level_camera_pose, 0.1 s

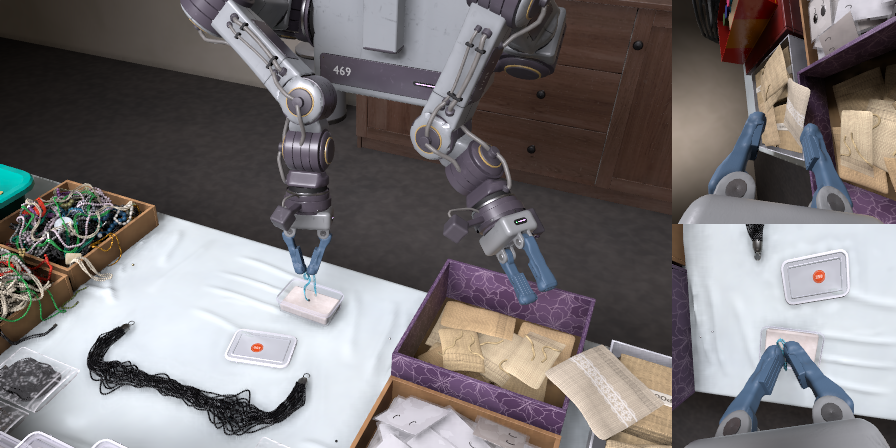R -51 611 784, -4 95 -30, -99 0 11, 1. L 247 538 644, 35 53 -77, -22 85 48, 36. Base. Camera 714, -1 56 83, 100 1 0
R487653446496595470401500511001 L562635411535553423478585548036 B500500500

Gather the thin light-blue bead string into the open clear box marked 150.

R488659447496595469401500511000 L562641410535553423478585548036
